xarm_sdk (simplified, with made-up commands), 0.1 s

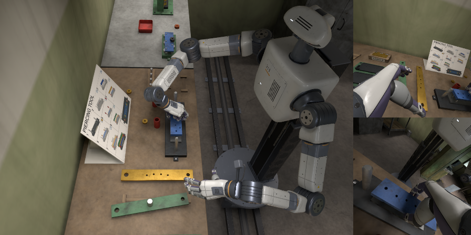R 499 -144 102, -2 -2 -100, -97 26 1, 49, tips 15 15 125, 24 79 125, 6 80 125, -10 42 56, -22 42 51. L 520 252 228, 7 -77 -64, -100 -9 0, 96, tips 15 12 123, 21 -106 124, 4 -106 125, -13 -107 122, -28 -104 102. Base. Camera 788 676 1219, -21 -58 -79, -96 28 4
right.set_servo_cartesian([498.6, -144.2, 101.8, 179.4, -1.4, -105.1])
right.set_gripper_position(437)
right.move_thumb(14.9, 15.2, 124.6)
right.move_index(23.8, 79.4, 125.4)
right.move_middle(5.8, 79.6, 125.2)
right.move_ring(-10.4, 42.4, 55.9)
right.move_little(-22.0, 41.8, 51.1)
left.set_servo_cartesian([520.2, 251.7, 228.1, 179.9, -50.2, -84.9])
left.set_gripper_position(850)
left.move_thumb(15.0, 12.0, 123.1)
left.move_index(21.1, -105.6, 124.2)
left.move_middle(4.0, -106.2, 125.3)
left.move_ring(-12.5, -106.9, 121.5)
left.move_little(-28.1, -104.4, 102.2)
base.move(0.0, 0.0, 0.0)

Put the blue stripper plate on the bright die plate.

right.set_servo_cartesian([497.8, -142.6, 103.8, 179.4, -1.4, -105.1])
right.set_gripper_position(304)
right.move_thumb(19.2, 61.3, 107.4)
right.move_index(21.7, 53.9, 119.4)
right.move_middle(5.2, 55.0, 117.1)
right.move_ring(-10.6, 42.6, 55.5)
right.move_little(-21.5, 41.9, 51.2)
left.set_servo_cartesian([519.0, 252.2, 228.7, 180.0, -50.3, -85.0])
base.move(0.0, -0.1, 0.0)
